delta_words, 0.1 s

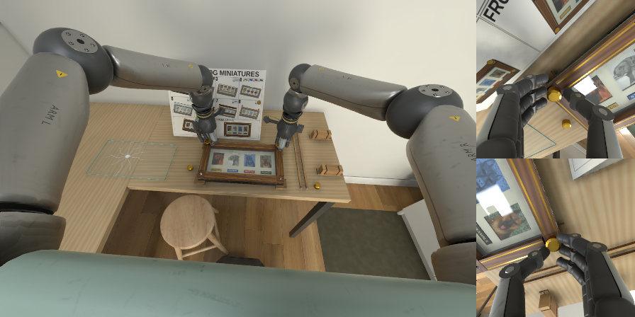R 188 599 497, 0 100 2, 34 -2 94, 13, tips 0 -18 144, 23 11 146, 0 13 146, -23 7 144. L -128 598 523, -2 100 2, 64 3 -77, 25, tips 0 21 144, 23 -21 146, 0 -22 146, -23 -21 146. Base. Head 4 54. Camera 654, 0 82 58, 100 0 0

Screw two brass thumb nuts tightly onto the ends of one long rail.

R left 2 away 1 tipaway 0 close 13t500510496i500493497m500494498r500499500 L left 1 up 2 ccw 7 open 9t500505501i500497500m500497500r500496500 B500500500 E499500
